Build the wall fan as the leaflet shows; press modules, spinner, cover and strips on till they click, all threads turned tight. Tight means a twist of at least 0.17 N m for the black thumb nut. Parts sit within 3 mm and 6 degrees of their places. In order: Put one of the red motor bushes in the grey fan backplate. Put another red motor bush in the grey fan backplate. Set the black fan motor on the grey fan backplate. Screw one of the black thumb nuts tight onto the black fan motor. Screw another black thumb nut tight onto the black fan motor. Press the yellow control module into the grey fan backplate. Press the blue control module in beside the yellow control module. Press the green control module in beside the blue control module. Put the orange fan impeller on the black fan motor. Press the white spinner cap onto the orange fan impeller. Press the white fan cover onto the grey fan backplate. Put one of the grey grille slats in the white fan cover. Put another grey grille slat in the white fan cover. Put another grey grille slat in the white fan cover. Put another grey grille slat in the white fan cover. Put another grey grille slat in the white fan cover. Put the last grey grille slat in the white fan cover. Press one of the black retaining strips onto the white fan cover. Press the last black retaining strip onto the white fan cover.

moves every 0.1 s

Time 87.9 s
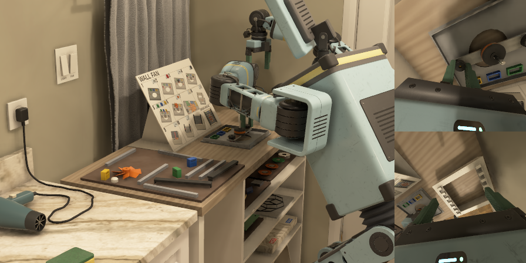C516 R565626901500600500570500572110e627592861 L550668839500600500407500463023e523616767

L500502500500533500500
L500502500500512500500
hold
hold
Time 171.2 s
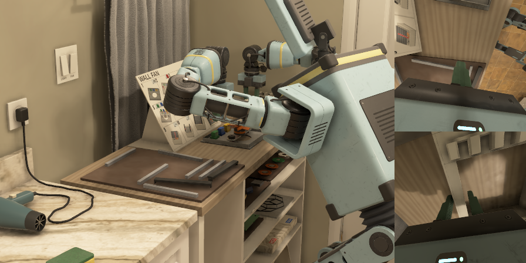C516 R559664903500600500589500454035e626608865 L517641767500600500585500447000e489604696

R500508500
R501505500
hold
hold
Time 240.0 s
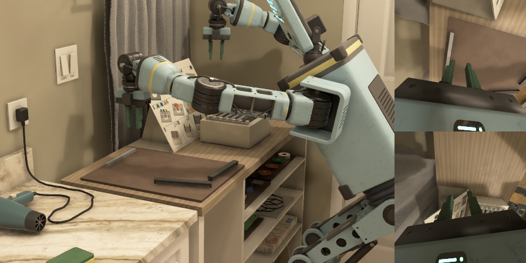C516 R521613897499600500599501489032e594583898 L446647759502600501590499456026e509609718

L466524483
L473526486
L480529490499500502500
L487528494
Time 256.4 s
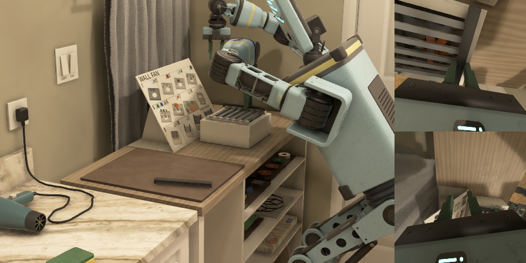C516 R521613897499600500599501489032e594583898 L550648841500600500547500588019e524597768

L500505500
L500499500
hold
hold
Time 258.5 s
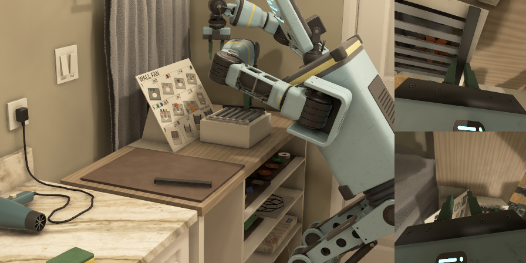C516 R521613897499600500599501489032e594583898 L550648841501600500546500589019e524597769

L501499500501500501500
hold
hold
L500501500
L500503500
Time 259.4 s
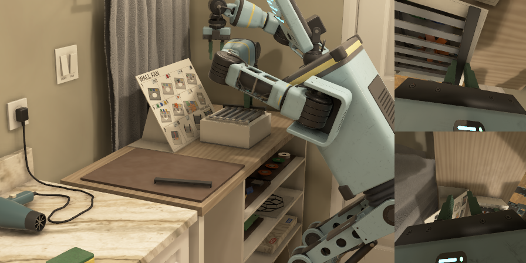C516 R521613897499600500599501489032e594583898 L551648841500600500546500589019e524597768

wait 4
L500501500
L500503500
L500505500
L500507500500501501500
L500509500
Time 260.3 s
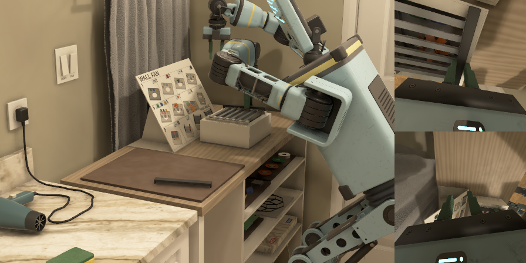C516 R521613897499600500599501489032e594583898 L551648841500600500546500589019e524598768

L500510500
L500512500
L500514500
hold
hold
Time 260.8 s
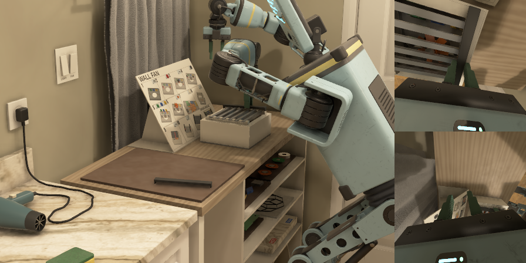C516 R521613897499600500599501489032e594583898 L551649841499600501546499589019e524598768

L500515500
L500516500
L500518500
L500519500
L500520500
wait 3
L500521500
L500523500
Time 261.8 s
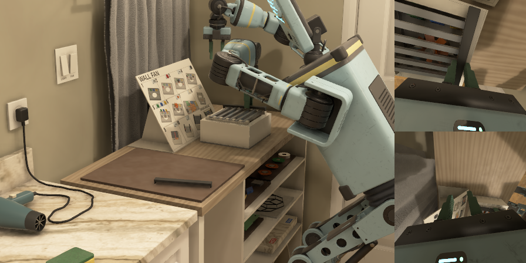C516 R521612897499600500599501489032e594583899 L551649841499600501546499589019e524598768

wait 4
L500523500
hold
hold
L500523500497500499500
L500523500497500498500
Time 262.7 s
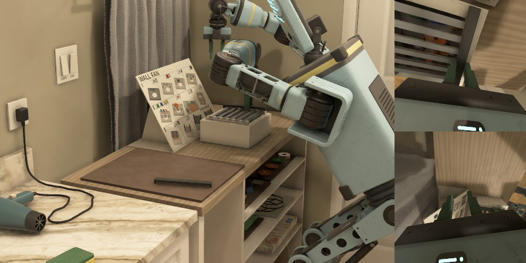C516 R521612897499600501599501489032e594583898 L551649841499600501546500589019e524598769

L500520500
L500517500
L500517500498501499500
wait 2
L500510500
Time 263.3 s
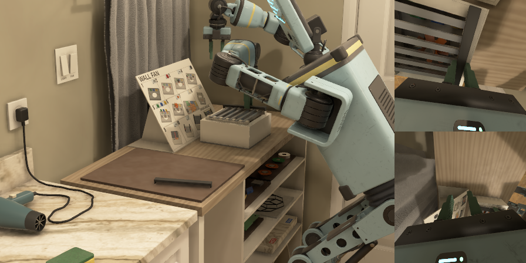C516 R521612897499600500599501489032e594583898 L551649841500600500546500589019e524598769

L500504500
L501502499
L502500499
hold
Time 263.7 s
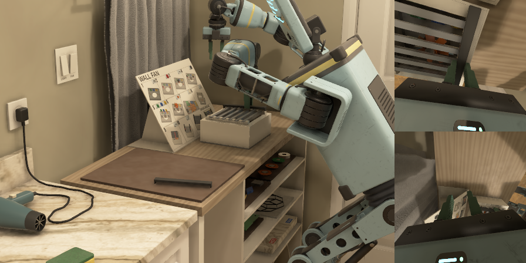C516 R521613897499600500599501489032e594583898 L551649841500600499546501589019e524598769

hold
hold
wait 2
L501501499500500500500
L501502499501500502500
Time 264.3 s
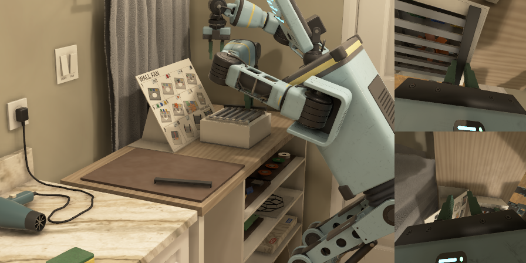C516 R521613897499600500599501489032e594583898 L551649841500600499546501589019e524598769

L501502499502500503500
L500501500503500503500
L500501500503500502500
hold
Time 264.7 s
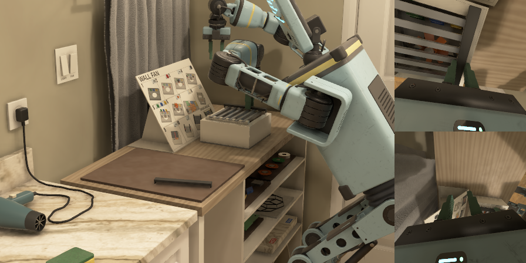C516 R521613897499600500599501489032e594583898 L552650841496600503546499589019e524597768

hold
hold
L500501500
L500503500
L500504500
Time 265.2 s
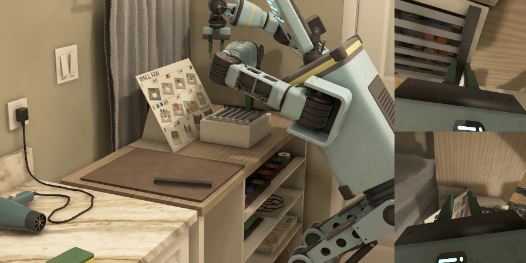C516 R521613897499600500599501489032e594583898 L552650841496600503546499589019e524598768

L500505500
L500507500
L500509500e500500500
Le500500500
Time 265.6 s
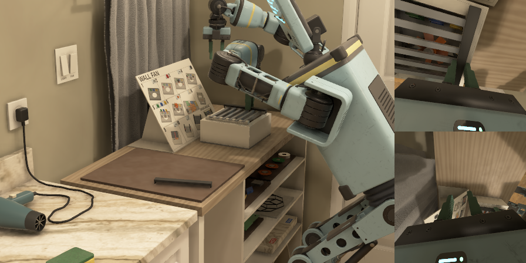C516 R521613897499600500599501489032e594583898 L552650841496600503546499589019e524597768

L500509500499500500500
hold
hold
L500505500
L500502500500500500510
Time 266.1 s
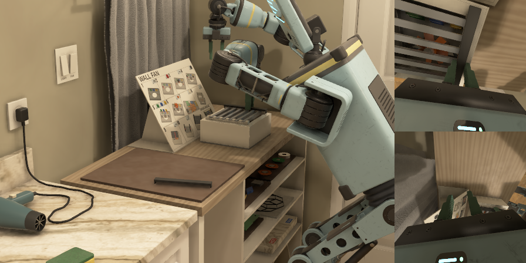C516 R521613897499600500599501489032e594583899 L552650841496600503546500589019e524597768

L500501500500500500509
hold
hold
hold
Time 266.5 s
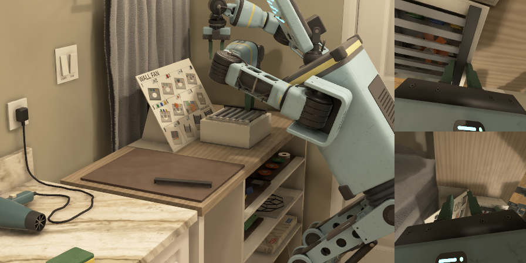C516 R521613897499600500599501489032e594583898 L552650841496600503546500589028e524597768

hold
L500491499499500497500
L500482497498500495506
L496481487498499497500
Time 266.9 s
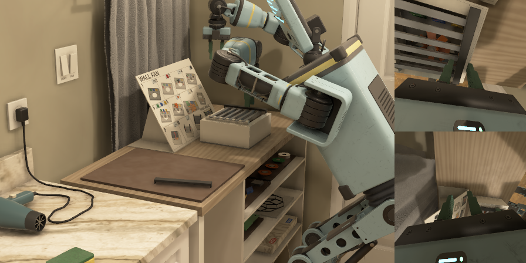C516 R521613897499600500599501489032e594583898 L552646840500600501546499589034e524596768

L490485475
L484490463500498500500
L481496454500497500500e481497455
L479500450499497499500e482500451
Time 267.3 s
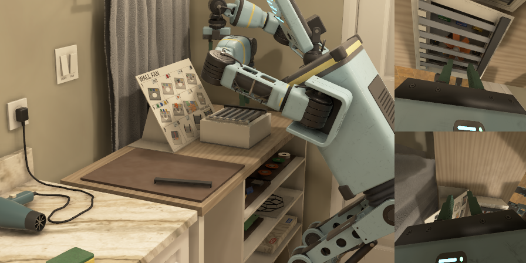C516 R521613897499600500599501489032e594583899 L545642822500600501543499590034e518594753

L479501450499498499500e484504449
L480502450500498500500e488504448
L480503450500497500500
L479503450499497500500
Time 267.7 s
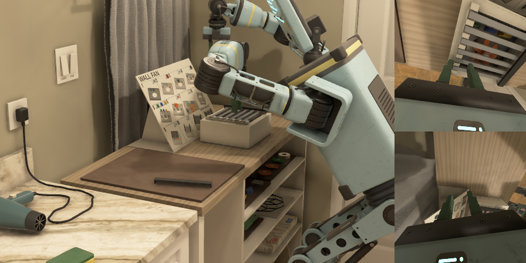C516 R521613897499600500599501489032e594583899 L536643801500600501540499592034e512596730

L479504450499497500500
L479504450499497500500
L480504450499498500500e507509447
L480505451499498500500e511508447
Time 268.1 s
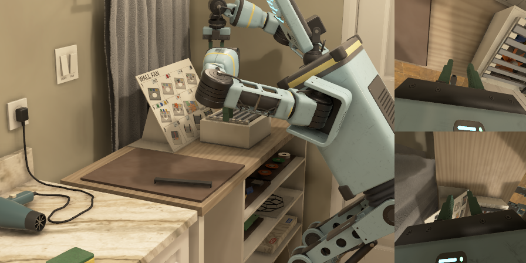C516 R521613897499600500599501489032e594583898 L527645779500600501536500593034e513601706

L479505451500497500500
L479505450500497500500
L479506450499497500500
L479506451499497500500
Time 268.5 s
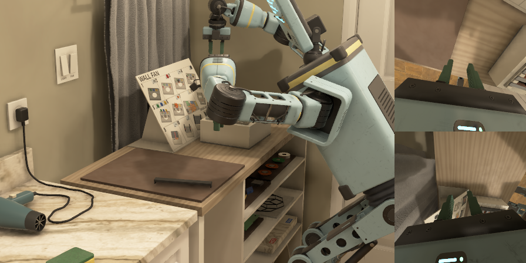C516 R521613897499600500599501489032e594583899 L518647757500600501532499595034e521607683

L480506451
L480506451500498500500
L479507450499497500500
L479508451499497500500
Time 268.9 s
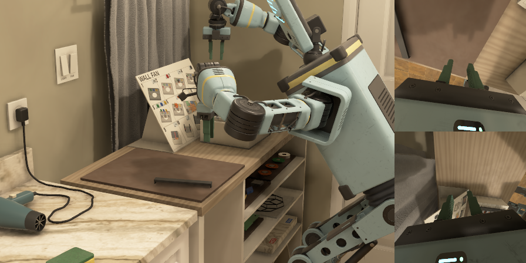C516 R521613897499600500599501489032e594583899 L509650735500600500528500596034e533614666

L479508451499497500500
L480509451500497501500
L480510451500497501500
L480511452
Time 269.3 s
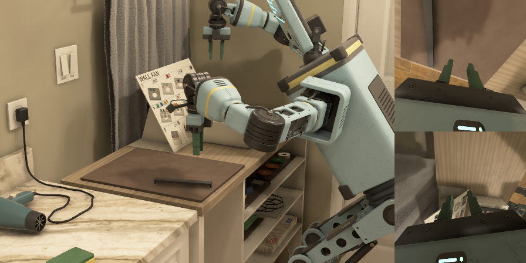C516 R521613897499600500599501489032e594583899 L500654714500600501524499597034e546618656

L481511455499498500500
L483512461499497500500
L487512468
L491512477
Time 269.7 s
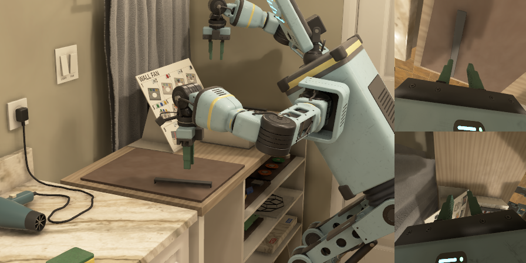C516 R521613897499600500599501489032e594583899 L494659698501600500522499598034e553620652

L494512486500499501500
L497508493
hold
hold
hold
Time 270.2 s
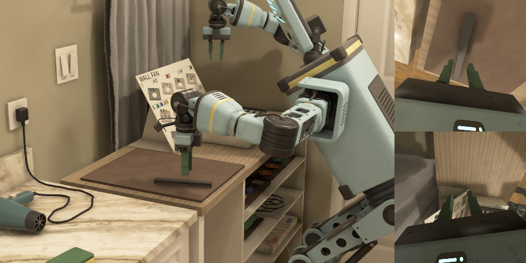C516 R521613897499600500599501489032e594583899 L493662695500600501521499598034e555621651

hold
L499504501
L499509501
L500513500
L500514499499500500500
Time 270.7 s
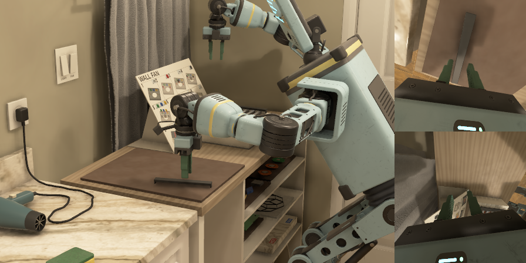C516 R521613897499600500599501489032e594583899 L493665695500600501521499598034e555621651

L500512500
L500509500
L500506500
L501503500
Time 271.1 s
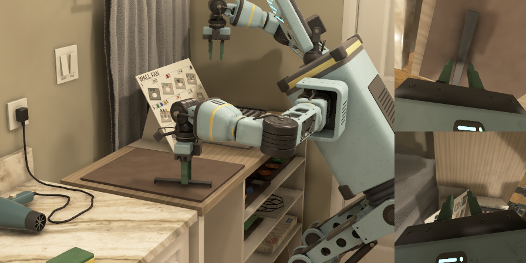C516 R521613897499600500599501489032e594583899 L493670695500600500521500598034e555621650

hold
L500501500
L500500500500500500466
L500500500
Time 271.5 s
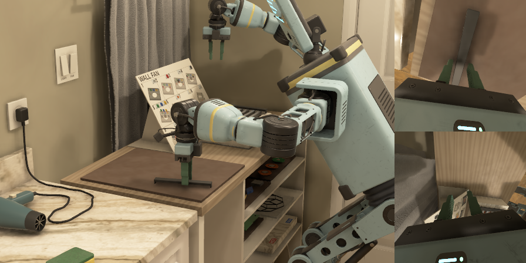C516 R521613897499600500599501489032e594583899 L493670695500600500521500598031e555621650

hold
hold
hold
hold
L501492502
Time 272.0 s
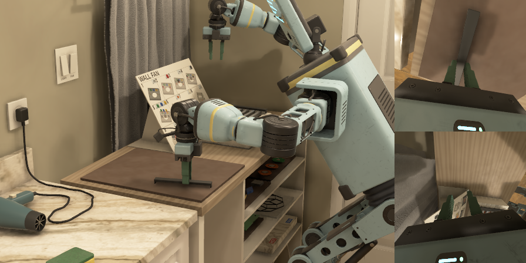C516 R521613897499600500599501489032e594583899 L493670695500600500521500598019e555621650

L502484507
L505480517500501500500
L509479526500502499500
L512479536500503500500
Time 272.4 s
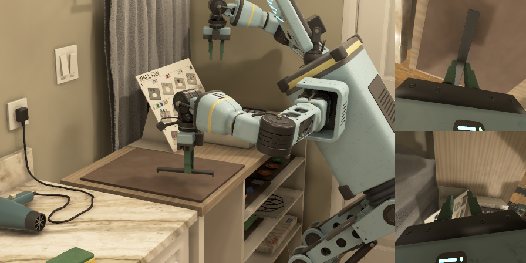C516 R521613897499600500599501489032e594583899 L495662702500600500522500597019e552620652

L515481543501503500500
L516484546501503499500
L516485546500503499500
Re499500500 L517487547500504500500e473492521
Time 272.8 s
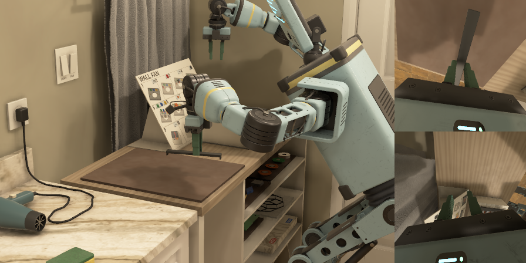C516 R521613897499600500599501489032e594583899 L502655721500600500527500596019e542619658

L517488547501504500500e474490523
L517489547501503499500e472490527
L517490548500503499500
L516491547500504500500
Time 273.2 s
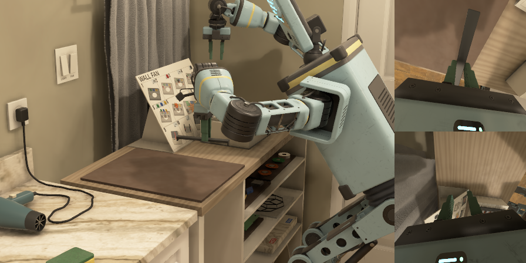C516 R521613897499600500599501489032e594583899 L509650742500600500532500595019e529615670

L516491547501504500500
L517492548501504500500
L518493548500504500500e477487543
L517493548500503500500e480486545
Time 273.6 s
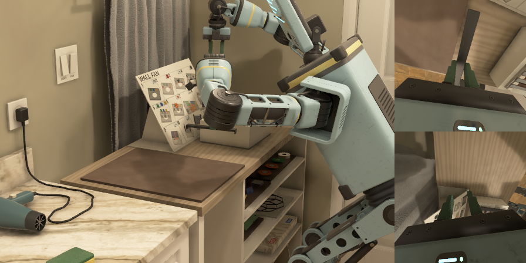C516 R521613897499600500599501489032e594583899 L516646763500600500538500593019e518610688

L517494548500503500500e483487546
L517495548501504500500
L517496547501504500500
L516497546501503500500
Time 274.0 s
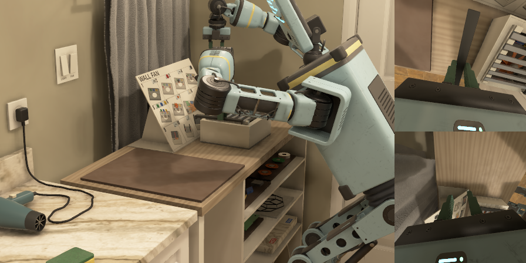C516 R521613897499600500599501489032e594583898 L524644784500600500542500591019e511606709

L516498545500503500500
L514500539500503500500
L511502533501503500500
L508506523
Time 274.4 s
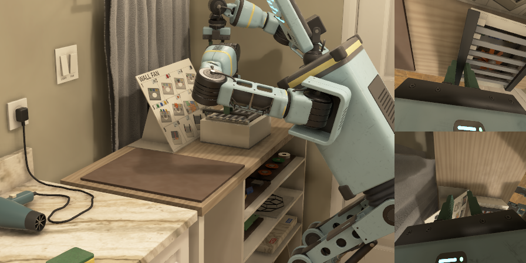C516 R521613897499600500599501489032e594583898 L530644801500600500546500589019e510604728

L505508514e501499513
L502506506500501500500
hold
hold
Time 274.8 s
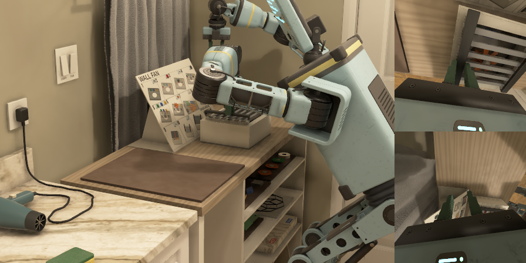C516 R521613897499600500599501489032e594583898 L531646805500600500548500588019e510604731

hold
L501501500
L502502499
L501503499
L500504500
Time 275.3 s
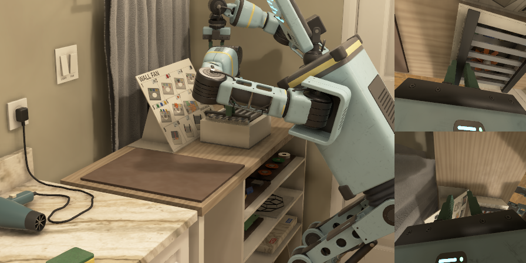C516 R521613897499600500599501489032e594583899 L531647805500600500547500588019e510604731

L500505500
L501506500
hold
L500502500
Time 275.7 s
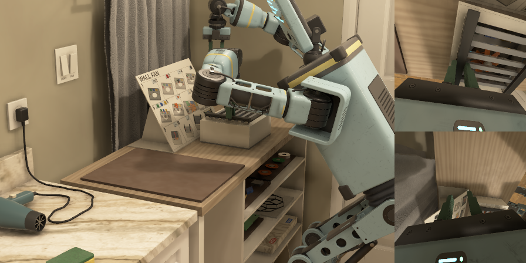C516 R521613897499600500599501489032e594583899 L531649805500600500547500588019e510605731

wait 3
L500501500
L500502500
L500504500
L500505500
